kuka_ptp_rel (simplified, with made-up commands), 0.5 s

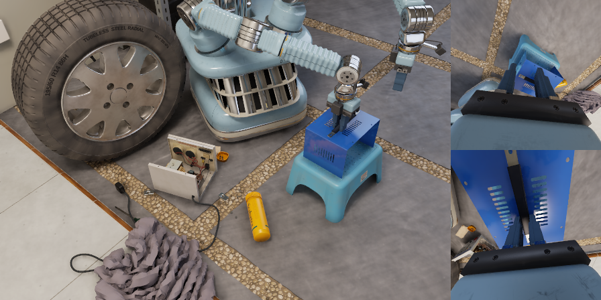R joints -15 83 39 49 120 -76 -65, 605 120 322, 0 -1 -100, 89 46 0, 17. L joints 24 48 40 65 -49 81 -118, 633 297 468, 0 0 -100, 72 -70 0, 40. Torso joints 115. Camera 1573 -551 1356, -68 19 -71, 32 95 -6

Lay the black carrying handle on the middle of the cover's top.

R: PTP_REL {A1 -0.09, A2 -0.03, A3 0.02, A4 -0.01, A5 0.04, A6 -0.16, A7 0.03}
R: GRIP(42.1)
